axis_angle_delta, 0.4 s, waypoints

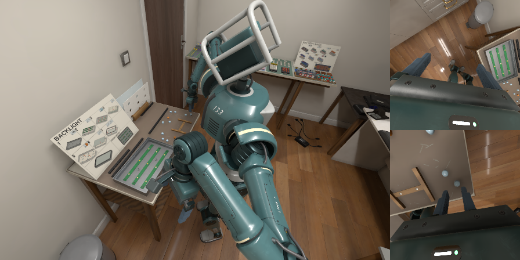R 135 -513 64, -1 -1 -100, -50 -87 1, 30. L 303 330 385, 22 9 -97, 38 -92 0, 110. Base. Camera 297 562 884, -13 -71 -69, -99 13 5

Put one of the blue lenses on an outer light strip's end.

right position: -0.4 -0.6 -2.5; rotation: 0.12 0.26 0.96 0.2
left position: 0.0 0.0 0.0
base: 0.0 0.0 0.0
